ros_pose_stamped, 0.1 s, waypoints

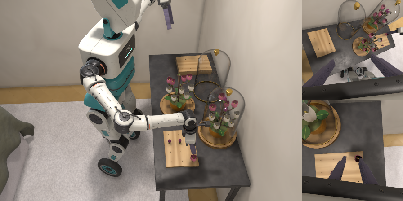R 615 -246 110, 20 4 -98, 19 -98 0, 45. L 281 325 445, 33 -27 -90, 18 -92 34, 128. Base. Camera 677 -1008 1336, -24 61 -75, 93 36 -1
right_pose: {position: {x: 0.6148, y: -0.2462, z: 0.1096}, orientation: {x: -0.990, y: -0.096, z: -0.103, w: 0.011}}
right_gripper: {position: 0.0446}
left_pose: {position: {x: 0.2814, y: 0.3246, z: 0.4451}, orientation: {x: 0.969, y: 0.117, z: 0.151, w: 0.157}}
left_gripper: {position: 0.1277}
base: {forward: 0.0000, left: 0.0000, turn_left: 0.000}

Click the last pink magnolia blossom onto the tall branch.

right_pose: {position: {x: 0.6231, y: -0.2686, z: 0.0882}, orientation: {x: -0.990, y: -0.097, z: -0.103, w: 0.009}}
left_pose: {position: {x: 0.2810, y: 0.3248, z: 0.4456}, orientation: {x: 0.970, y: 0.110, z: 0.152, w: 0.155}}
left_gripper: {position: 0.1278}
